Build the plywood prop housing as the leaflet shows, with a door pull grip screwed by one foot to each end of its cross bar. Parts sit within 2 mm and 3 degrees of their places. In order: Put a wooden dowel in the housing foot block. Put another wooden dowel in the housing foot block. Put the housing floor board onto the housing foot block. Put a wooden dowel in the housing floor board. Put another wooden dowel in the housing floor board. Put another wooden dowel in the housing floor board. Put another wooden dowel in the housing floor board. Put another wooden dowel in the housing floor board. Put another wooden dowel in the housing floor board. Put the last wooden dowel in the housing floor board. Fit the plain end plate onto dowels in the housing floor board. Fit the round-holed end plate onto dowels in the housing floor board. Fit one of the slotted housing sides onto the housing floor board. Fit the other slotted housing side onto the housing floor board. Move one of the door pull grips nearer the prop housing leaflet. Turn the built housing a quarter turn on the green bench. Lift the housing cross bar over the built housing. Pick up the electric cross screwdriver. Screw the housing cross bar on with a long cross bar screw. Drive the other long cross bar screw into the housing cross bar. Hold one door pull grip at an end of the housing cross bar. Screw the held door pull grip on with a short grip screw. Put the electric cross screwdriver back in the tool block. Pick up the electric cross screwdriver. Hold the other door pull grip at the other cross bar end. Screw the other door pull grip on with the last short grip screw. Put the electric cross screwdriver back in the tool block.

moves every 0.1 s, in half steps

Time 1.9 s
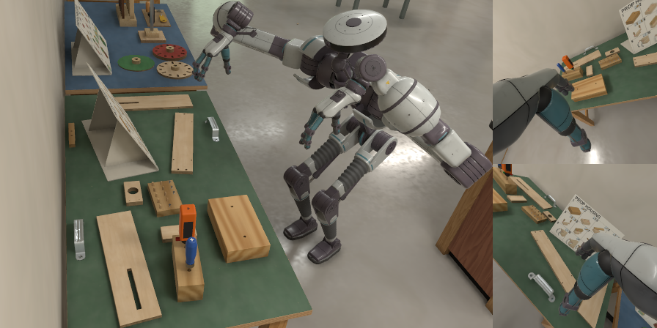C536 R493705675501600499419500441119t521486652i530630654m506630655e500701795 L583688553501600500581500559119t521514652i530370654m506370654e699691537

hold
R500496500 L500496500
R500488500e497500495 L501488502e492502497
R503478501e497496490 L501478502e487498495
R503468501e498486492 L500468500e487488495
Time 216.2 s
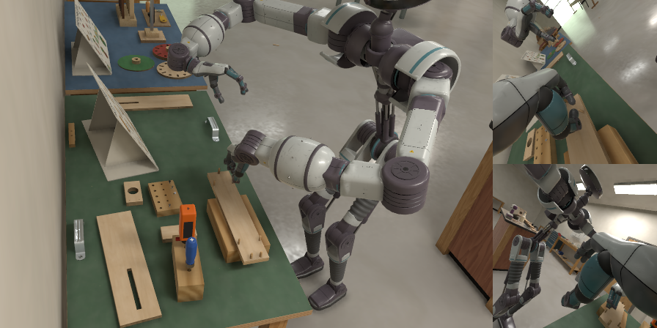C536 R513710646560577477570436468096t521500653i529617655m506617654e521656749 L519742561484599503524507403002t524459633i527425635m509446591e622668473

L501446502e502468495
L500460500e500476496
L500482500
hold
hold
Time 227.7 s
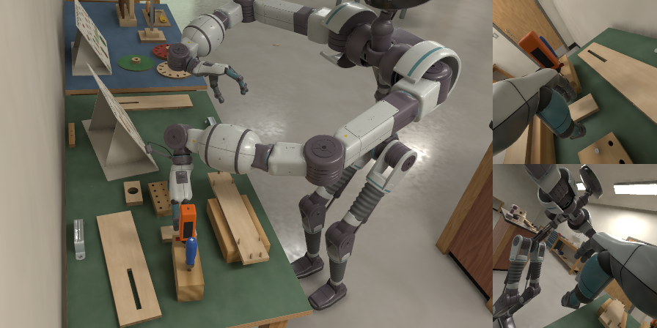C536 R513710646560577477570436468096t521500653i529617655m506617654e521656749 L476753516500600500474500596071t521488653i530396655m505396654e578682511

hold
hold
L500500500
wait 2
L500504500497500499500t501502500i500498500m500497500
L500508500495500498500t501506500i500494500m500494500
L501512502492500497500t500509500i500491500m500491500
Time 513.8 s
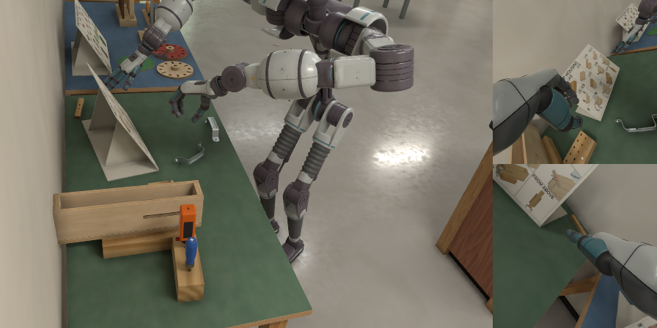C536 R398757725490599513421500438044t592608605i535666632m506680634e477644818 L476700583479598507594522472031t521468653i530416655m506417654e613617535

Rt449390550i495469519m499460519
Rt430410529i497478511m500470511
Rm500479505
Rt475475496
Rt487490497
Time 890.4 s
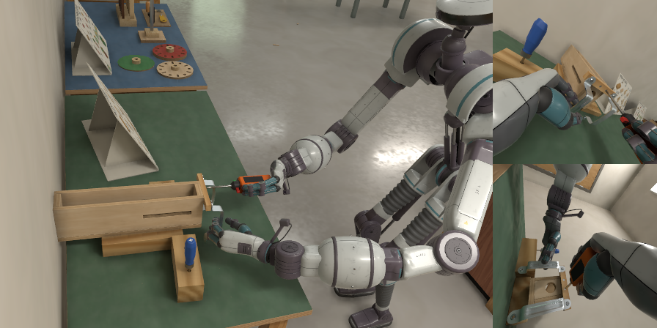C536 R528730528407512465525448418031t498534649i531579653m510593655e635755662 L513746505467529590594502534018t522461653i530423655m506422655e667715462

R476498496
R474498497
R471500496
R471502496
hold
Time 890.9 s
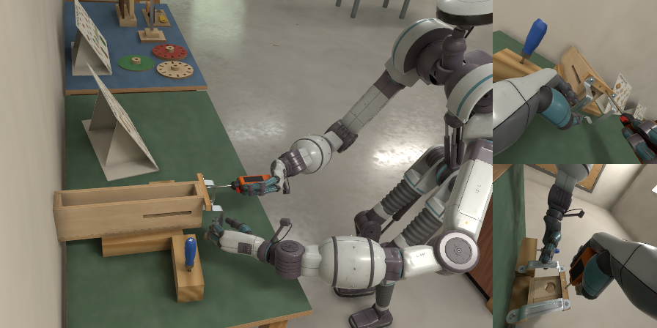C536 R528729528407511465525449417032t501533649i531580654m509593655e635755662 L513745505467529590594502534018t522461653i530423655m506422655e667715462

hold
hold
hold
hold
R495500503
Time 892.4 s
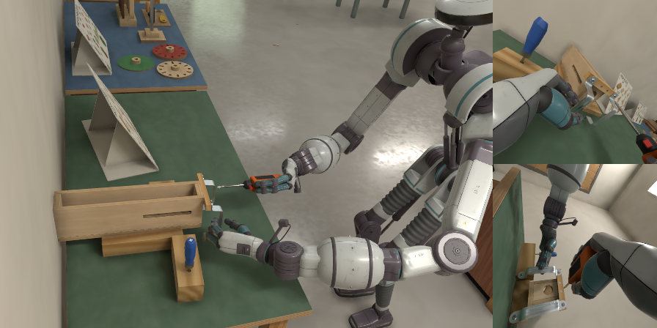C536 R538729532407511465524447419035t509532651i530584654m507591655e644758666 L512746505467529590594501534018t522461653i530423655m506422655e667715462

hold
R503498488t504534489i500479493m500487497 L505500482e505492493
R506498475t503530491i500482494m500489497 L512500465
R509498469t502527492i500484495m500490497 L520498453
R511500468t503525494i499487496m500490498 L529496455502500499500
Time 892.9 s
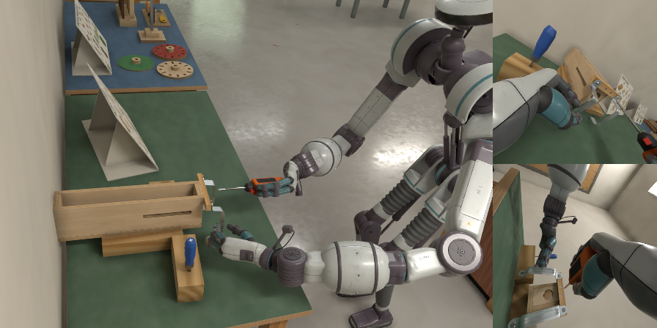C536 R539729527407511465524447419035t506532651i531583654m507592655e645759662 L515746498467529590594501534018t522461653i530423655m506422655e669714460

R511500468t504523495m500491498 L547484464
R510498471t505522495i499488497 L565474478
R512498470t505521495i499489497 L572464483e570470457
R512498470m500492498 L566458490e564464458
R509498469 L550448498e549460463
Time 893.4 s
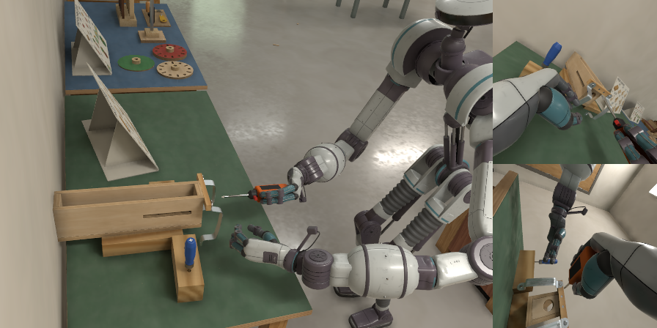C536 R542729519407511465524447419035t507532651i531583654m508592655e646760654 L531738493466529590594501535018t522461653i530423655m506423655e684708451

R508498470t505520495 L533442509e534460470
R506498475i500489497 L519438513e521458474
R507500481t505520496 L514446515
R506500488 L510460511
Ri499490497 L507474505
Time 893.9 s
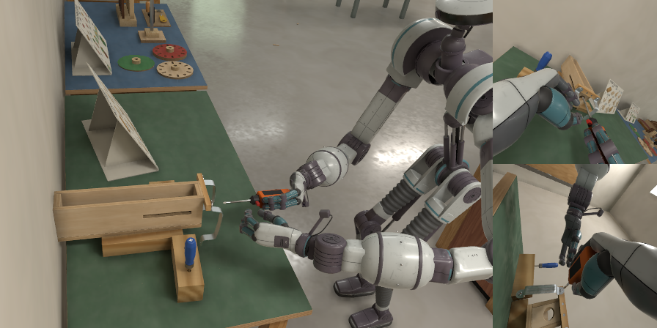C536 R544729514407511465524447419036t508531651i531583654m508592655e648760648 L536725495467529590594501535018t522461653i530423655m506423655e691698445

R501498497 L504484503
L501492502
hold
hold
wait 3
L501498502
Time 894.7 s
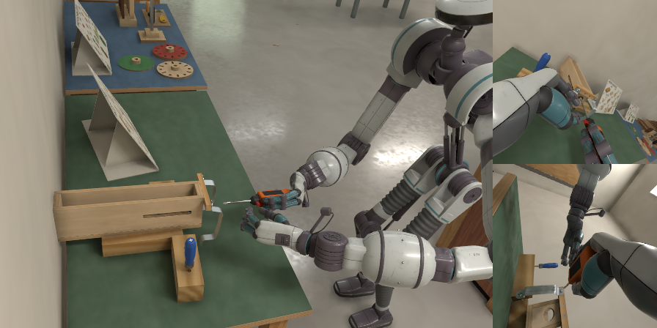C536 R544729514407511465524447419036t508531652i531584654m508592655e648760648 L536724496467528590594501534018t522461653i530423655m506423655e691697444

L499498507
L499500512
L500500513
L499500512
L499500512
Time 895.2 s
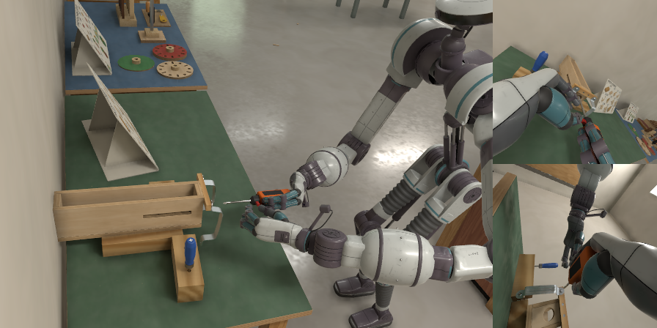C536 R544729514407511465524447419036t508531652i531584654m508592655e648760648 L535724498467528590594501534018t522461653i530423655m506423655e690697444

L498500510
L499500507
L499500507
L499502507
L499502507
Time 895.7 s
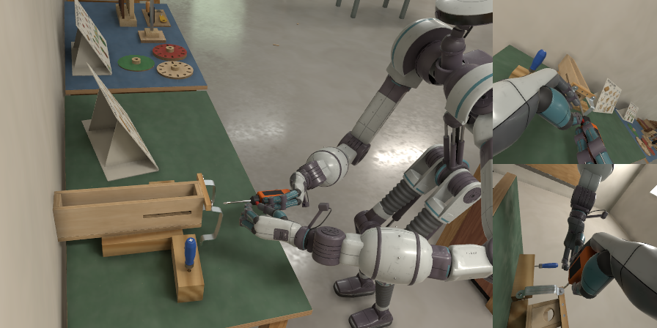C536 R544729514407511465524447419036t508531652i531584654m508592655e648760648 L535724500467528590594501534018t522461653i530423655m506423655e690697444

L498502505
L498500505
L499500507
L499500507
L499500507t500501500
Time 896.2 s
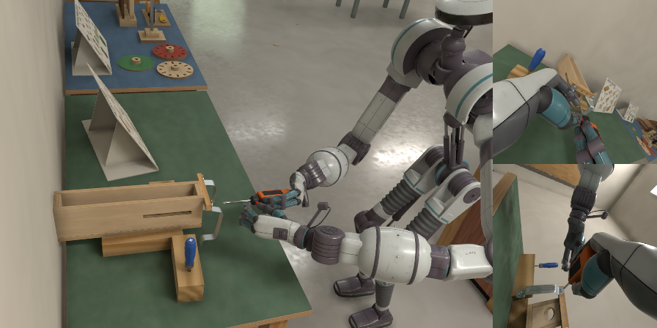C536 R543729514407512465524447418036t508531652i531584654m508591655e648760648 L535724501467528590594501534017t521460653i530423655m506423655e689697445

L497500508
L497500508
L499500507
L498500505
L498500505
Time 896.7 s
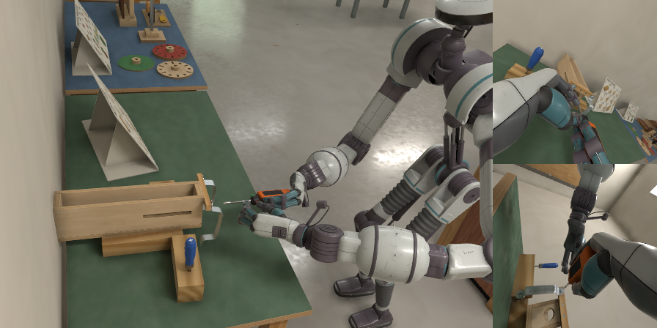C536 R544729514407511465524447419036t508531652i531584654m508591655e648760648 L534725503467528590594501534018t521461653i530423655m506423655e689698445

L499500507
L499502507
hold
hold
hold
L505500487
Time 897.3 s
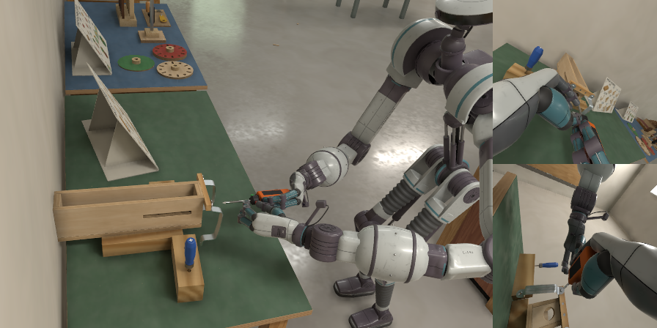C536 R543729514407512465524447418036t509531652i531584654m508591655e648760648 L534725504467528590594501534018t521461653i530423655m506423655e688698445

L509504472t501502500i499499500m500499500
L497516461t501505500i499495500m500495500e502508504
L480532467t500508500i500492500m500492500
L461546479t500510500i500489500m500489500
R496500502 L448558489498500501500t500511500i500489500m500489500
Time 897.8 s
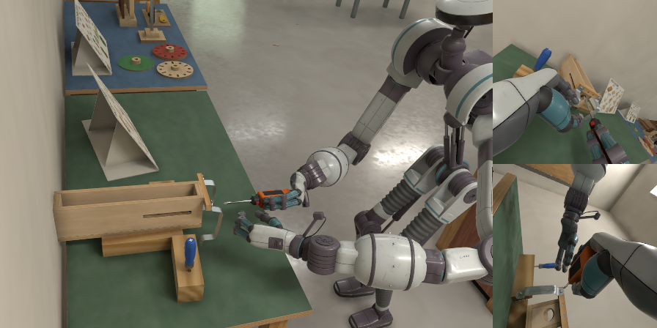C536 R544729514407511465524447419036t509531652i531584654m508591655e648760648 L531730496467528590594501534033t521469653i530415655m506415655e686702448

R490500498 L444560494t500512500i500488500m500489500
R484498494 L445558496t500509500i500491500m500491500
R480498494 L454546496t500506500
R480498496 L465536497
R485498496 L479524497
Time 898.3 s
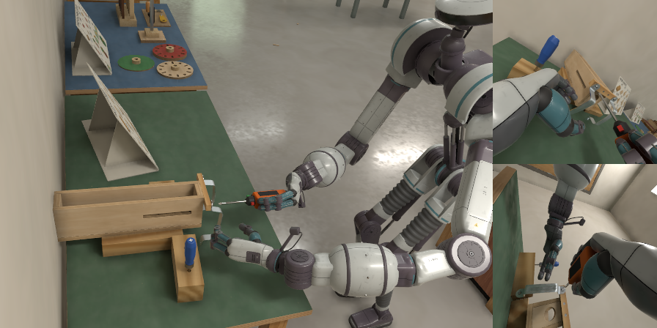C536 R540729513407512465524447418036t509531652i531584654m508591655e645759647 L519743495467528590594502534057t521480653i530403655m506403655e673713458

R491498495 L487516500
R495498498 L493506499
R496498500 L497504499
Le497494495
hold
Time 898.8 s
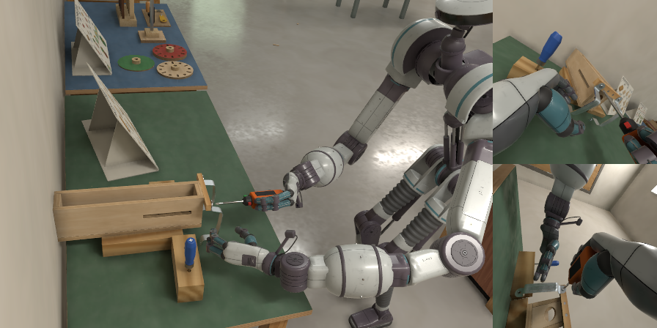C536 R538729512407511465524447419036t509531652i531584654m508591655e643758646 L516746495467529590594502534058t521481653i530403655m506403655e670714460

hold
hold
hold
hold
L496500502495500504500t500495500i500504500m500504500
L492502502490500507500t500491500i500508500m500507500
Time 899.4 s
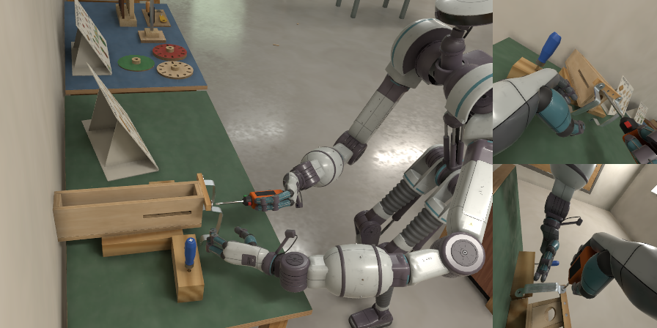C536 R538729512407511465524447419036t509531652i531584654m508591655e643758646 L516746495466530589594504534054t522479653i530405655m506404655e670714460

L490502503488500508500t500488500i500511500m500510500
L489502501487500511500t500490500i500506500m500511500
L491502500487500511500t500497500i500506500m500505500
L492504502487500511500t500498500i500504500m500504500
L490500503487500511500t500499499i500505499
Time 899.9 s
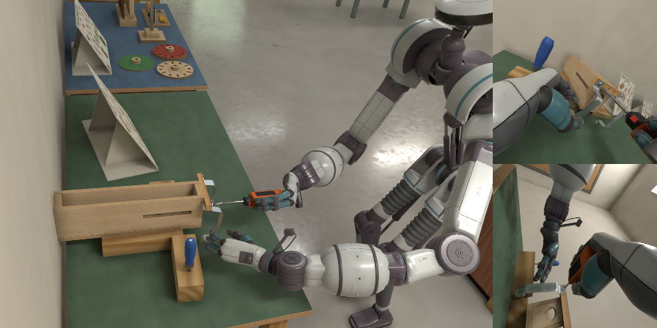C536 R538729512407511465524447419036t509531652i531584654m508591655e643758646 L513747494464537586593515533034t522469653i530415655m506415655e669716462

L489504510489500510500t500491498i500507498m500504499
L489502519492500506500t500499500i500504500m500503500
L491500527t500498501i500503501m500505500
L491498528t500500501i500502501
L493500523t500497501
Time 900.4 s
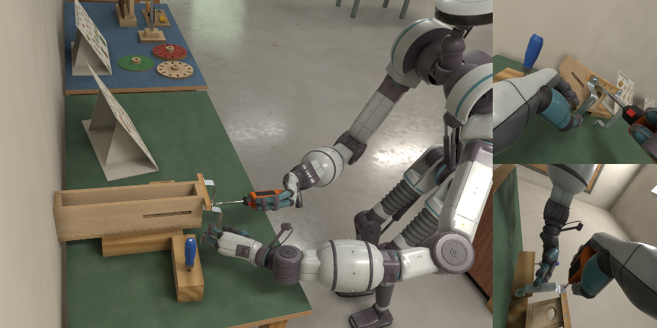C536 R538729512407511465524447419036t509531652i531584654m508591655e643758646 L510748500462540584592521532023t522465653i530421655m506421655e667718465

L496500515t500495499i500504499m500502499
L497500508t501487496i500509497m500505498
Lt500499500i500499500m500501500
Lm500499501
Lt499507502i500497502m500499501
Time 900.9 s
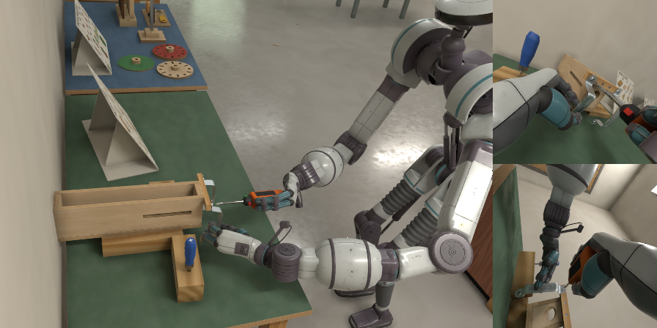C536 R538729512407511465524447419036t509531652i531584654m508591655e643758646 L510748501462540584592521532018t522461653i530423654m506423654e666719465

Li500503501m500504501
Li500505500m500505500
Li500507500m500505500
Li500507500m500506500
Li500506500m500505500
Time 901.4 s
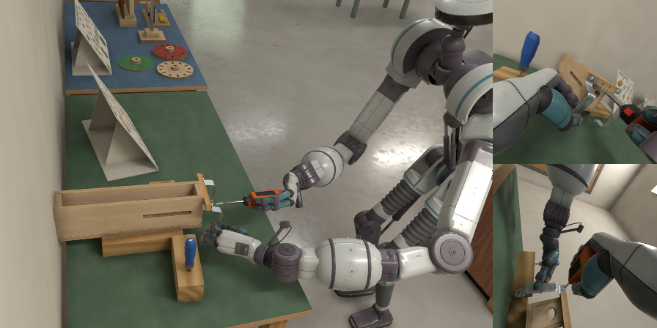C536 R538729512407511465524447419036t509531652i531584654m508591655e643758646 L510748501462540584592521532013t521464653i530431655m506430655e666719465

Li500506499m500505500
Lt500498500i500503499m500501499
Lt501491498i500506498m500502499
Lt502483496i500510497m500504498
Lt502476492i499515494m500507497
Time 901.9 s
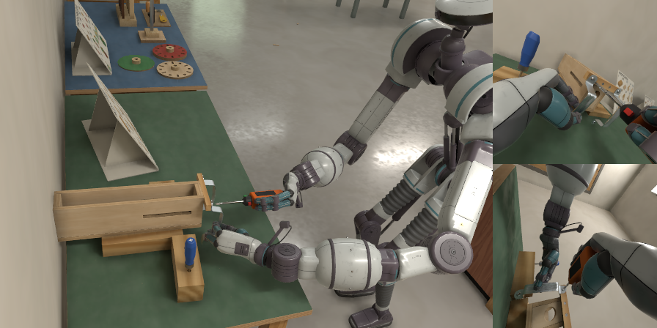C536 R538729512407511465524447419036t509531652i531584654m508591655e643758646 L510748501462540584592521532004t521459653i530435654m506434654e666719465

Li499516493
Lt502477492i499517492m501507497
hold
hold
Lm500506497
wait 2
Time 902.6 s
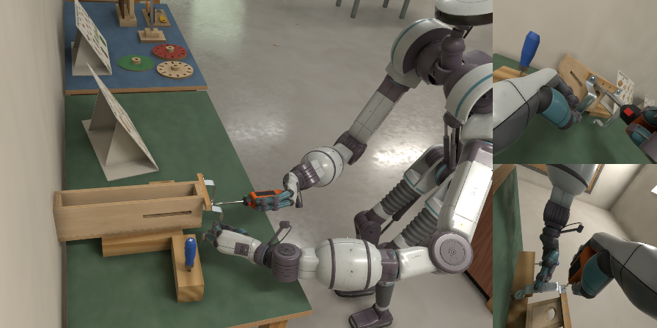C536 R538729512407511465524447419036t509531652i531584654m508591655e643758646 L509748501462540584592521532002t521458652i531436654m506435653e666718465

L504498503
L504496503504500498500
L504496505507500497500
L505496506510500493500
L508494512513500489500
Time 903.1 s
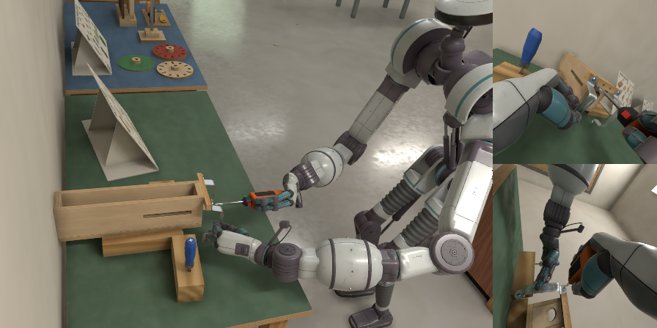C536 R538729512407512465524447419036t509531652i531584654m508591655e643758646 L510748502463537585593515533002t521458652i531436654m506435654e667718464

L511492513514500489500
L511492513515500490500e503486488
L510492511514500491500t504479493m501508497
R502498499 L508494507512502492500
L505494506508502494500
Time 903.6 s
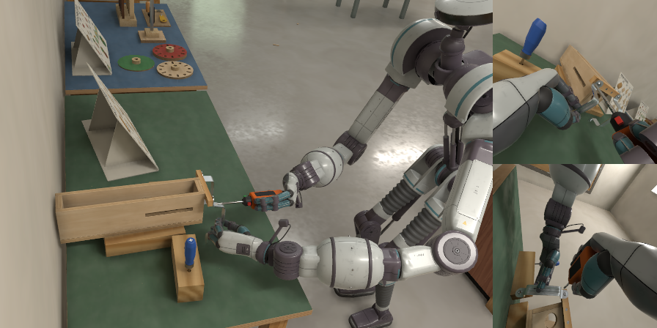C536 R538729512407512465524447419036t509531652i531584654m508591655e643758646 L512747504466530589594504534002t519457652i531436654m506433655e667715462

L504494505
L506492504504500498500t506479493m500510495
hold
hold
hold
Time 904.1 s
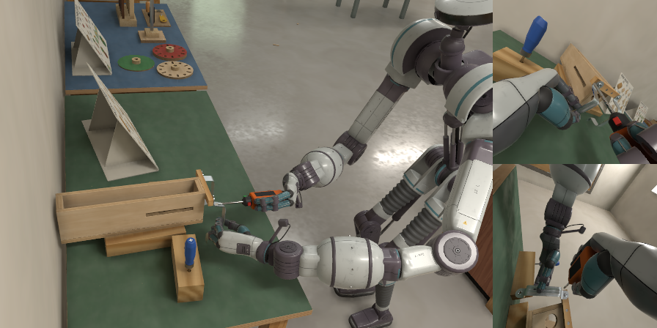C536 R538729512407512465524447419036t509531652i531584654m508591655e643758646 L512747505466530589594502535002t519457652i531436654m506433654e667714461

Lt508479493i498517493
hold
L503494501
L502494499499502503500
L498496496494502505500
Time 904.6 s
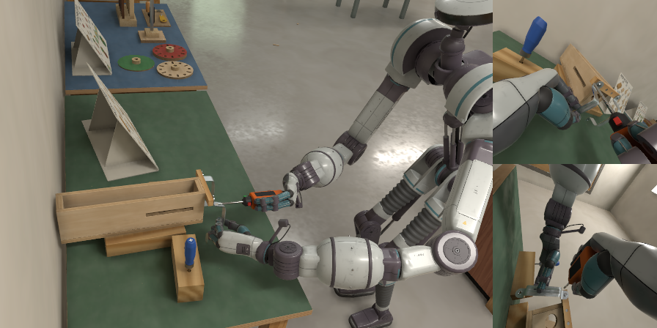C536 R538729512407512465524447419036t509531652i531584654m508591655e643758646 L512747505467530589594503534002t519458652i530437655m506434654e667715462

L497496495490500507500
L495498494491500509500
L493500490489500510500
L491500491489500510500
L490500489488498508500
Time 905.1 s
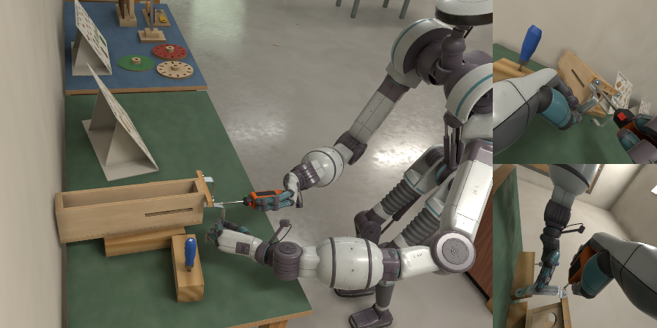C536 R538729512407511465524447419036t509531652i531584654m508591655e643758646 L511747503465535587594513533002t521460653i529438654m506437653e667716463

L489502492490498507500t507476492i499515493m500505497
L489502492493498508500
L491502495495500507500
L492502497494500505500
L492502497
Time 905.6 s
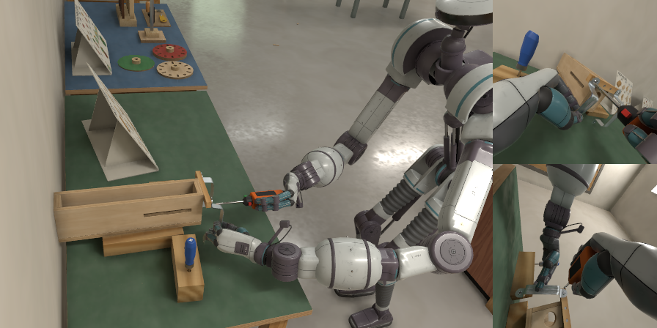C536 R538729512407511465524447419036t509531652i531584654m508591655e643758646 L510747502463539584593520532002t524460653i527438654m506438652e666718465

L492502497496498502500t503475492i502513494m501503498
hold
hold
L495500498t500475492i499514494
hold
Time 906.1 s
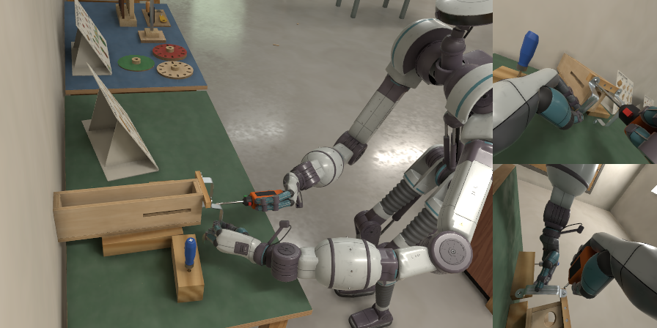C536 R538729512407511465524447419036t509531652i531584654m508591655e643758646 L509748502462540584592521532002t525460653i529438654m506438652e666718465

hold
hold
hold
hold
R496500506500498500500 L496502500
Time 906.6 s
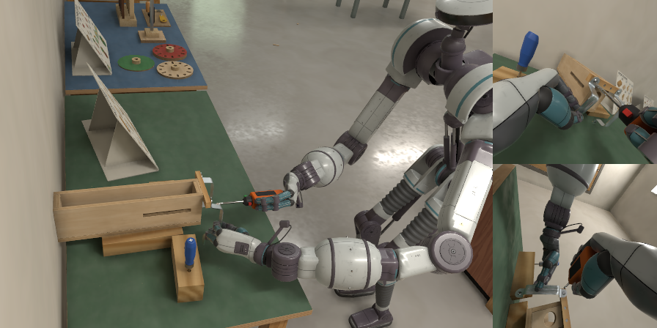C536 R538729512407511465524447419036t509531652i531584654m508591655e643758646 L509747502462540584592521532002t524460653i528438654m506438652e666718465

R495498513502496499500 L497502499t499475491m500503499
R493496519501496497500 L498502501
R492496520499494498500 L498502501
R494498516 L500502500
R494498512500496500500
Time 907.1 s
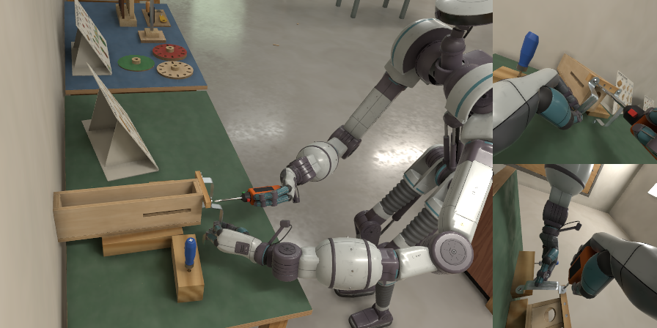C536 R537728516408512462527447420036t509531652i531584654m508591655e638757653 L510747502462540584592521532002t524460653i528437654m506437653e666718465

hold
Lt498476492i501516493
R500500500
hold
hold
R496500500 Lt497476491i497515493
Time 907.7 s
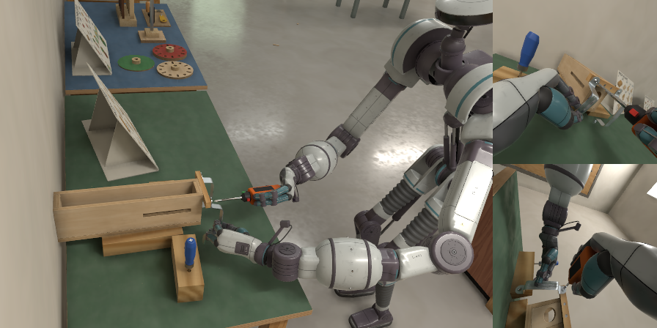C536 R537728516409512461528447420036t509531652i531584654m508591655e637756655 L510747502462540584592521532002t524460653i532438654m506437653e666718465

R491500500
R488500499
R490500498
R493500499
R496498500501498497500
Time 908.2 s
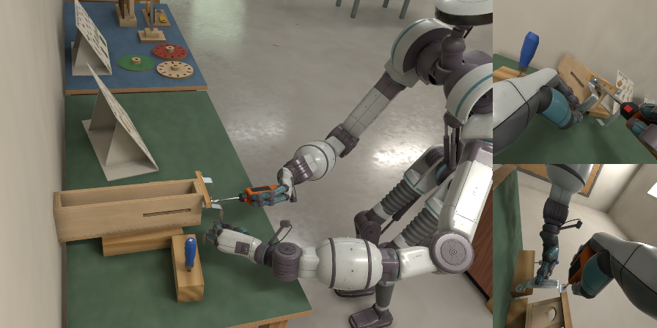C536 R534729516409512461528447420036t509531652i531584654m508591655e635755654 L510747502462540583592521532002t524459653i531437654m506437653e666718465

hold
R496500500500500500500
Lt496476492m500503499
R497500499
hold
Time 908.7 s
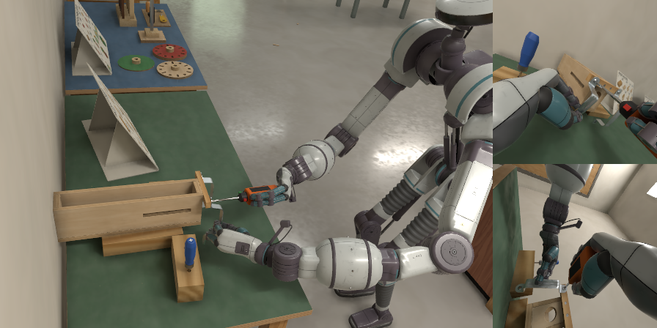C536 R534728516409512460528447420036t509532652i531584654m508592655e635755654 L510747502462540584592521532002t523459653i531437654m506437653e666718465

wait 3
R498500501
hold
hold
R496500500t502530491i499483495m500489497
R493502499t503536487i499479493m500486496
R490500498t503537487i499477493m499485496 L498502501t495476491
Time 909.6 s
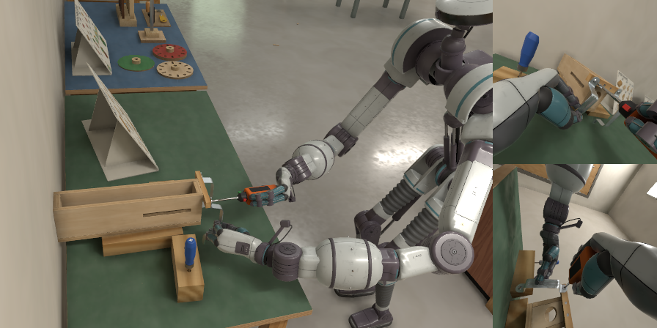C536 R534729516409512460528447420034t507533651i531583654m508592655e634755655 L510747502462540583592521532002t523459653i531437654m506437653e666718465

R488500499i499478493m499485496
R484498499
R479498499
R476500496t503536487
R471500496t517538487i498478492m498483495
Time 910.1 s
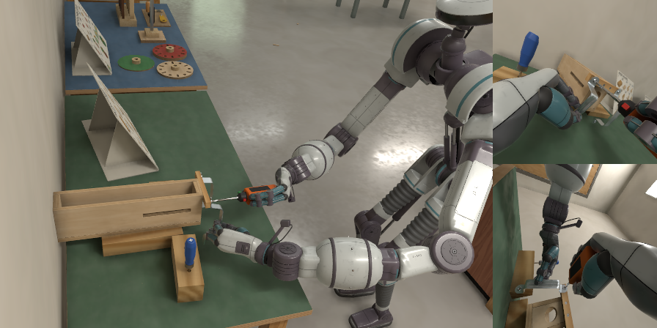C536 R533728516409512459529446421034t507533651i532583654m508591655e634755654 L510747502462540583592521532002t522458653i531436655m506436654e666718465

hold
Lt497478492i498518492m501505497
R473508495505502497500t507538487
hold
hold
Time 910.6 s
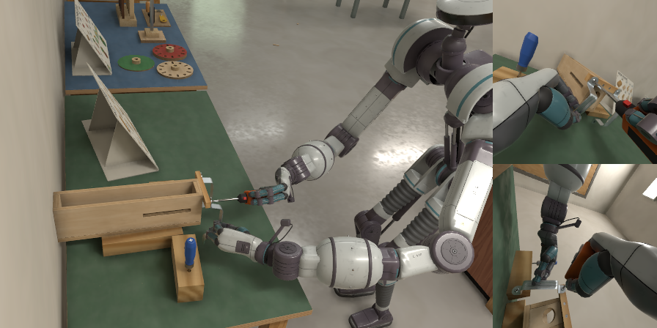C536 R533727516409510459530445422034t526534653i530590654m505587654e634755653 L510747502462540583592521532002t520458653i528436655m507436654e666718465

hold
R471510496
R469510495
hold
hold
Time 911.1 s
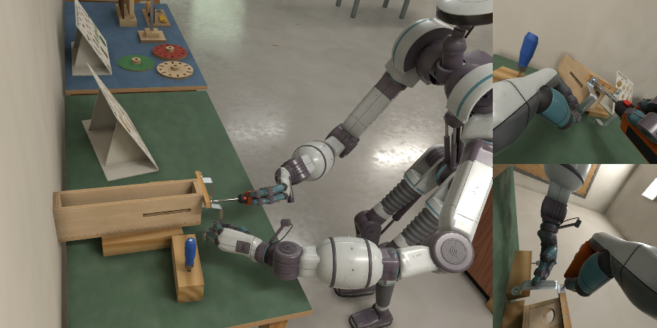C536 R533727516409509459530445422034t528534653i529591654m505587654e635755653 L510747502462540583592521532002t519458653i528436655m507436654e666718465

R469510495 Lt500479492i501519491
R477510498
R494508501
R503508501
hold
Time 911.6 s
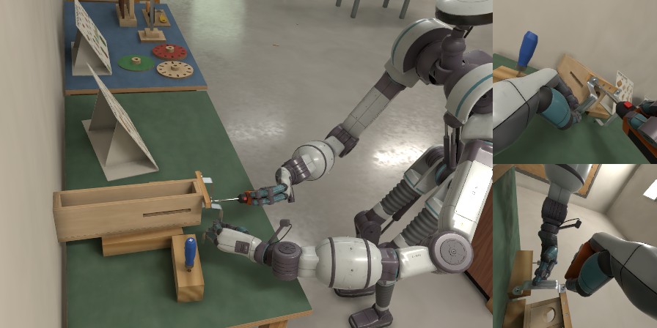C536 R534728516409510459529446421035t524533653i530590654m505588654e635755654 L509747502462539584592521532002t520459653i529437654m507436653e666718465

Rt503538486i499471492 L500502496
R497502499
hold
Rt506538485
hold
hold
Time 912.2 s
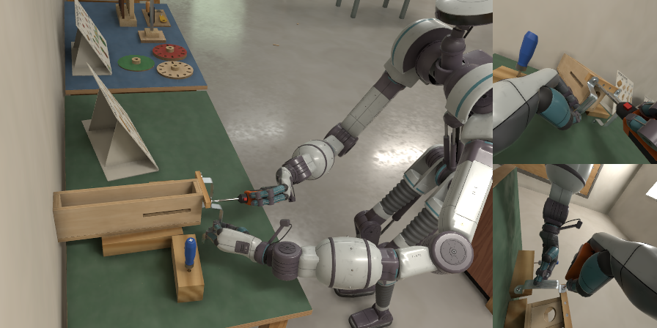C536 R534728516409511460529447420035t523533653i530589655m505588654e634755655 L510747502462540584592521532002t520459653i529437654m507436653e666718465

R495496504502496495500
R493492508501494493500t507539485
hold
R492500502502498495500
R483500497 Lt500478492
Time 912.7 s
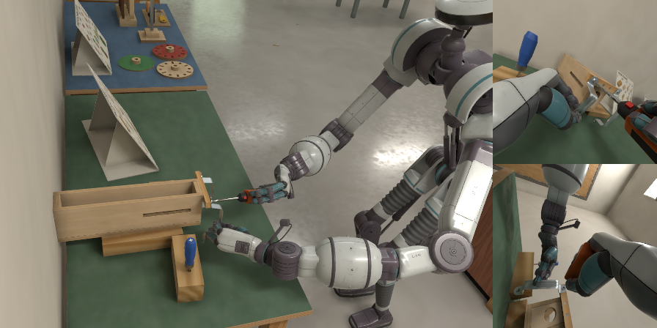C536 R533727517411513456531447421035t525533653i529590655m505587654e629752659 L510747502462540583592521532002t520459652i529436654m507436653e666718465

R475502494
R469506495
R462506494t498538486
R460506495
R457508494
